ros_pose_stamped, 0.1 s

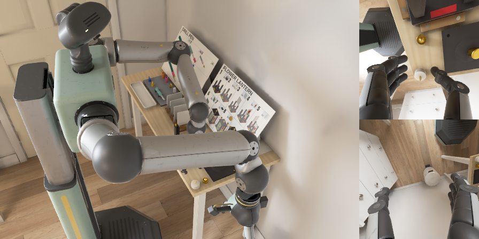R 413 -531 354, 0 0 -100, 0 100 0, 126, tips 0 -75 145, 23 74 147, 0 74 147, -23 74 147. L 416 -51 68, -5 0 -100, 99 -11 -5, 49, tips 0 34 145, 23 -33 146, 0 -33 146, -23 -33 146. Base. Camera 135 -968 1209, 18 72 -67, 97 -24 0
right_pose: {position: {x: 0.4129, y: -0.5308, z: 0.3539}, orientation: {x: 0.000, y: -1.000, z: -0.001, w: 0.001}}
right_gripper: {position: 0.1261}
right_thumb: {thumb_x: 0.0000, thumb_y: -0.0753, thumb_z: 0.1451}
right_index: {index_x: 0.0230, index_y: 0.0736, index_z: 0.1467}
right_middle: {middle_x: 0.0000, middle_y: 0.0736, middle_z: 0.1467}
right_ring: {ring_x: -0.0230, ring_y: 0.0736, ring_z: 0.1467}
left_pose: {position: {x: 0.4162, y: -0.0510, z: 0.0685}, orientation: {x: -0.743, y: -0.669, z: 0.016, w: 0.016}}
left_gripper: {position: 0.0494}
left_thumb: {thumb_x: 0.0000, thumb_y: 0.0343, thumb_z: 0.1446}
left_index: {index_x: 0.0230, index_y: -0.0328, index_z: 0.1463}
left_middle: {middle_x: 0.0000, middle_y: -0.0328, middle_z: 0.1463}
left_ring: {ring_x: -0.0230, ring_y: -0.0327, ring_z: 0.1463}
base: {forward: 0.0000, left: 0.0000, turn_left: 0.000}

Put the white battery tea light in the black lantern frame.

right_pose: {position: {x: 0.4130, y: -0.5307, z: 0.3539}, orientation: {x: 0.000, y: -1.000, z: -0.001, w: 0.001}}
left_pose: {position: {x: 0.4162, y: -0.0557, z: 0.0667}, orientation: {x: -0.743, y: -0.669, z: 0.016, w: 0.016}}
left_gripper: {position: 0.0496}
left_thumb: {thumb_x: 0.0000, thumb_y: 0.0346, thumb_z: 0.1445}
left_index: {index_x: 0.0230, index_y: -0.0333, index_z: 0.1462}
left_middle: {middle_x: 0.0000, middle_y: -0.0333, middle_z: 0.1462}
left_ring: {ring_x: -0.0230, ring_y: -0.0333, ring_z: 0.1462}
base: {forward: 0.0000, left: -0.0001, turn_left: 0.000}
